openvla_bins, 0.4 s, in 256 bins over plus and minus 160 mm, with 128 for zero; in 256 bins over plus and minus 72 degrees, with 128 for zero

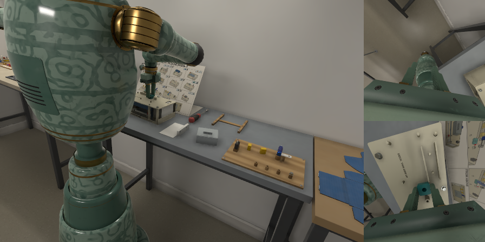R -172 -145 1152, -7 91 42, 56 -31 77, 29. L -569 -239 1156, -7 91 42, 99 1 14, 38. Base. Camera 1332, 7 -91 -42

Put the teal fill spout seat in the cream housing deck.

128 134 130 128 128 128 91 128 128 128 128 128 128 88 128 128 128
